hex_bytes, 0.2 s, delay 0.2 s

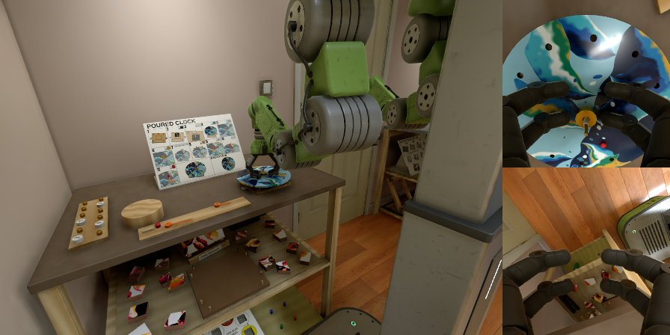R 508 286 1004, 0 100 0, 1 0 -100, 30, tips 18 -23 131, 18 23 131, -18 23 131, -18 -23 131. L 32 333 807, 0 100 -7, -100 0 -2, 34, tips 19 25 131, 18 -25 131, -18 -25 130, -18 25 130. Base. Camera 1211, -2 34 94, 100 5 0

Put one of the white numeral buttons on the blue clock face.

800800800800800800C3580080080080080080080080080080080080084B86572C7FC80D801BB2800800800800800800800800800800800800800800800
